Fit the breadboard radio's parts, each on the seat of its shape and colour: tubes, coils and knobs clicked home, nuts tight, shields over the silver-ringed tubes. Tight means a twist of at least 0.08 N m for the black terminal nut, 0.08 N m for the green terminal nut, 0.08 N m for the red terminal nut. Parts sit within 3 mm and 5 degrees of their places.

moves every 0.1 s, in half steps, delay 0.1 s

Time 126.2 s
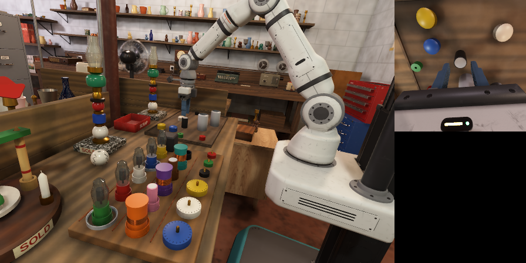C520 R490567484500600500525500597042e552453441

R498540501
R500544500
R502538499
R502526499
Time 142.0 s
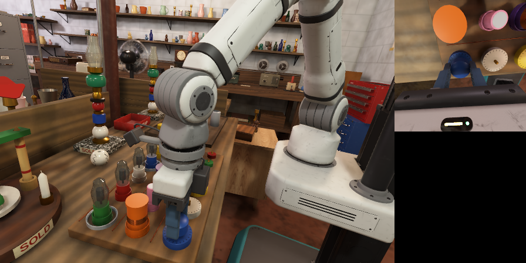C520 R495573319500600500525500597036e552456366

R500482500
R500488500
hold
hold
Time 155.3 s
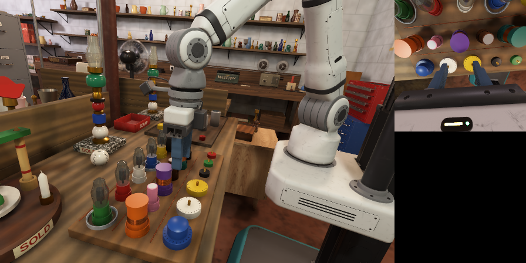C520 R494557353500600500525500597050e561443386

R494504611
R494504611
R494506611
R494506611
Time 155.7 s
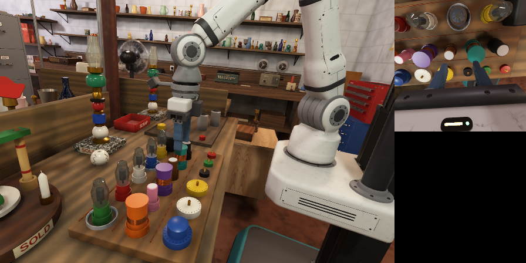C520 R492558379500600500525500597050e563441398

R494506611500500500500
R494504611
R494504611
R494506611
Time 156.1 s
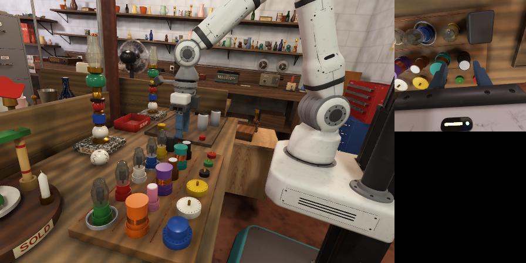C520 R491559400500600499525501597050e563440405

R492506610
R492506610
R493506612
R494506611
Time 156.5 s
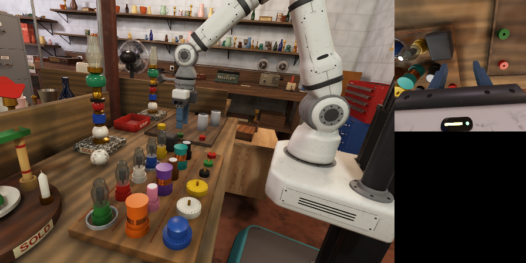C520 R490561427500600499525501597050e560442416

R494506611
R493506609
R492506610
R493508612
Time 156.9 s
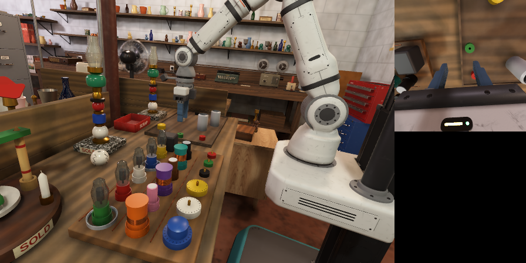C520 R489562448500600499525500597050e557445423

R493510612
R494512611
R493514609
R493514609
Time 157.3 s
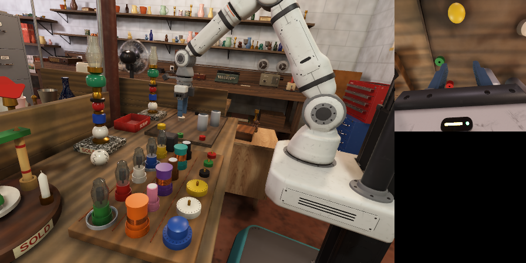C520 R487564471500600500525500597050e553450435

R493518609
R493522609
R495526604
R493528593
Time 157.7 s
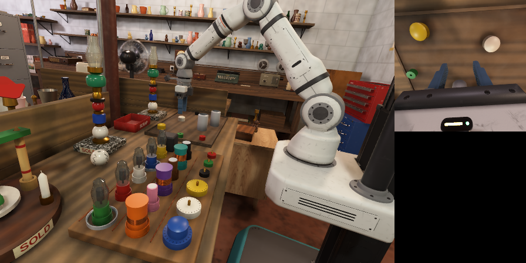C520 R486568495500600500525500597050e549458447

R495528573
R496524551
R500514531
R500506512
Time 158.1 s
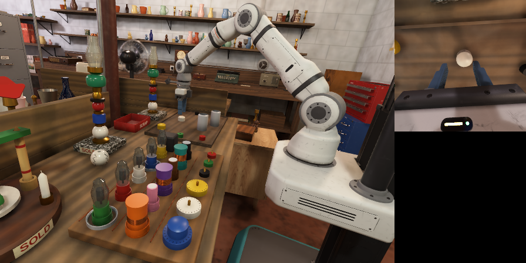C520 R485574511500600500525500597050e545468457

hold
hold
hold
R500518500
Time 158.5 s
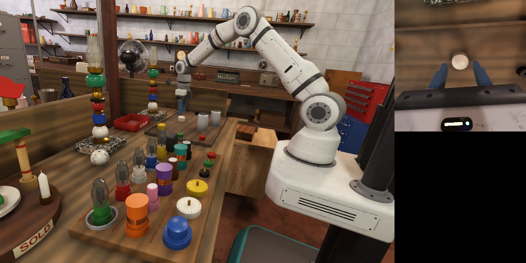C520 R485575512500600500525500597050e545469458

R500536500
R500542500
R500532500
R500516500
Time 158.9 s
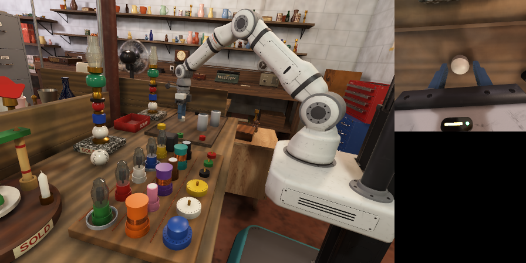C520 R485580513500600500525500597050e543471460

R500506500
hold
R500500500500500500460
R500500500500500500460
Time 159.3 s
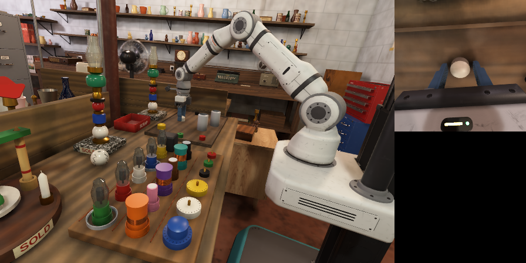C520 R485583512500600500525500597050e543472460

R500498500500500500460
R500498500500500500460
hold
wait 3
R501480497
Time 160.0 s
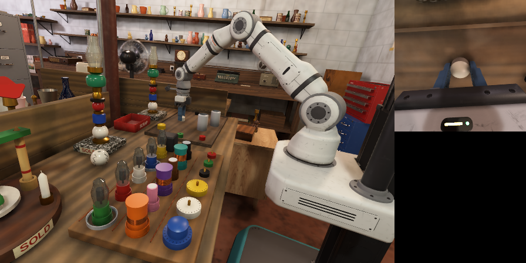C520 R485583513500600500525500597037e543472460

R500460493
R502442473
R506436448
R508442420
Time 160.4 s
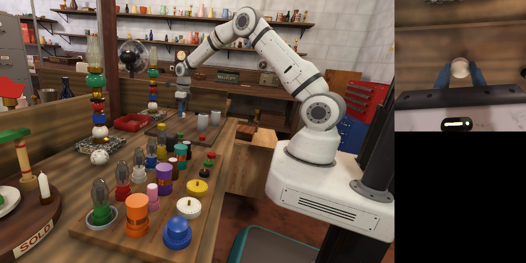C520 R485576510500600500525500597037e545468457

R510452401
R509464392
R510472389
R512480388
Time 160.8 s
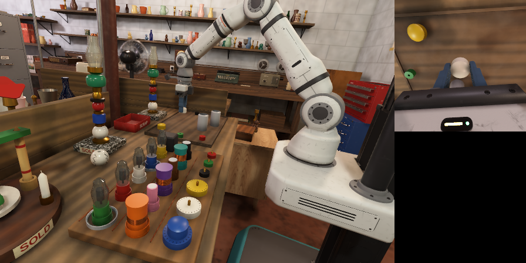C520 R487565491500600501525499597037e550456444

R511484386
R511486386
R511488386
R511490386
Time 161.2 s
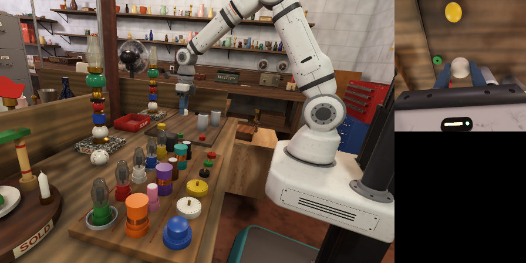C520 R489562467500600501525499597037e555447431

R509490387
R509490387
R511490386
R511492386
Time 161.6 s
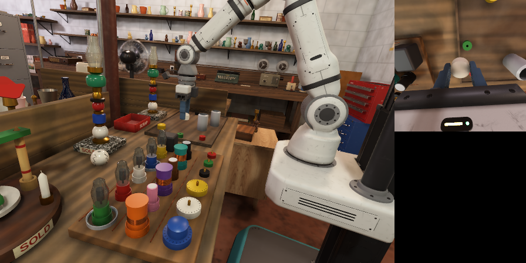C520 R491559443500600501525499597037e560442420

R509492387
R509492387
R509490387
R511490386
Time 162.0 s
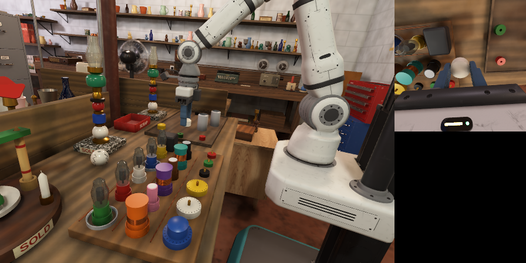C520 R493557415500600501525499597037e566439408

R509492387
R509494387
R509498387
R508500385
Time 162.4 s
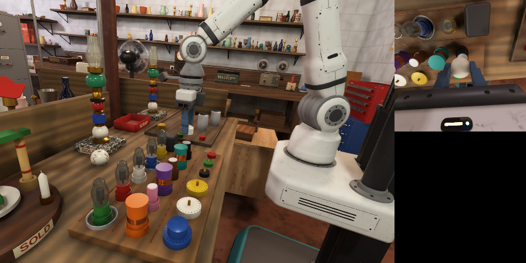C520 R495556394500600501525499597037e567439402

R508504385
R508508385
R506514386
R506520386
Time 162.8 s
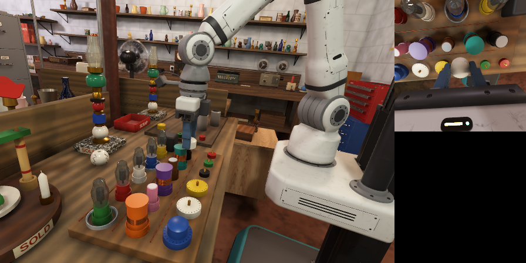C520 R497557370500600500525500597037e566440394

R507528391
R506536401
R505542415
R503538440500500500500
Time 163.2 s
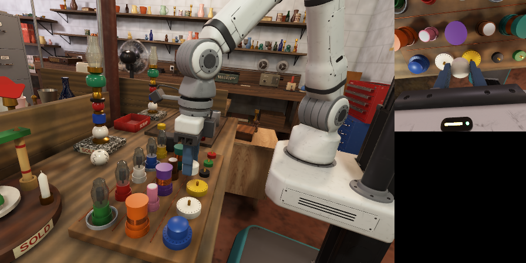C520 R499563347500600500525500597037e562444383

R501528462
R500516481
hold
hold
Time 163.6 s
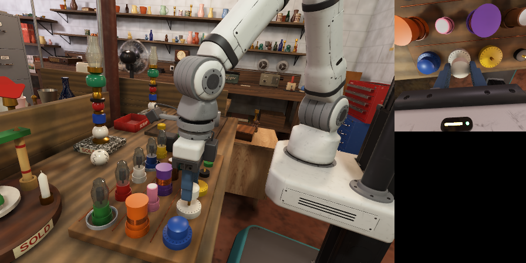C520 R500569338500600500525500597037e558448377

hold
hold
R500508500
R500516500
